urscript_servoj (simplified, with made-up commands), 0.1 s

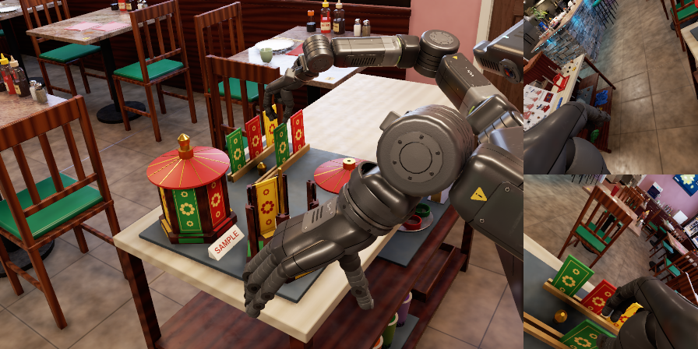R joints 140 64 -123 88 76 -67 50, 582 -463 180, 7 -3 -100, 90 -42 8, 23, tips 15 28 125, 24 66 126, 6 66 126, -10 40 66, -21 39 60. L joints 14 120 29 101 114 -79 25, 410 378 345, 0 0 -100, -100 0 0, 96, tips 15 12 123, 21 -106 124, 4 -106 125, -13 -107 122, -28 -104 102. Torso joints 193. Base. Camera 360 788 748, 19 -84 -51, -98 -18 -8
right: servoj([2.4467, 1.1186, -2.1546, 1.5434, 1.3315, -1.1650, 0.8726])
right: rq_move(195)
right: set_thumb([0.015, 0.028, 0.125])
right: set_index([0.024, 0.066, 0.126])
right: set_middle([0.006, 0.066, 0.126])
right: set_ring([-0.010, 0.040, 0.066])
right: set_little([-0.021, 0.039, 0.060])
left: servoj([0.2474, 2.0968, 0.5034, 1.7689, 1.9898, -1.3854, 0.4289])
left: rq_move(0)
left: set_thumb([0.015, 0.012, 0.123])
left: set_index([0.021, -0.106, 0.124])
left: set_middle([0.004, -0.106, 0.125])
left: set_ring([-0.013, -0.107, 0.122])
left: set_little([-0.028, -0.104, 0.102])
set_torso([0.193])
set_base([0.000, 0.000, 0.0000])

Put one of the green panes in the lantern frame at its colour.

right: servoj([2.4375, 1.1368, -2.1615, 1.5246, 1.3348, -1.1364, 0.8324])
right: rq_move(194)
right: set_thumb([0.015, 0.027, 0.124])
right: set_index([0.023, 0.066, 0.126])
right: set_middle([0.006, 0.066, 0.125])
